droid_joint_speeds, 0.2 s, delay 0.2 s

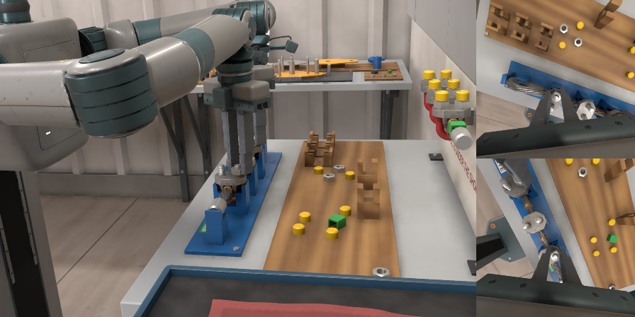R joints 94 25 -83 108 -84 97 -158, 543 -62 94, 0 0 -100, 88 -48 0, 23. L joints 98 34 -88 114 -82 93 -67, 534 125 95, 0 0 -100, 53 -85 0, 23. Torso joints 613. Camera 818 -1006 447, -27 91 -33, 96 26 -6

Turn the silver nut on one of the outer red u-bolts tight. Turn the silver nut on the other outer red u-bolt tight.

[0.09, 0.04, -0.12, -0.01, 0.07, -0.11, 2.04, 1.00, -0.04, -0.02, 0.06, -0.01, -0.02, 0.04, -1.56, 1.00, -0.001]
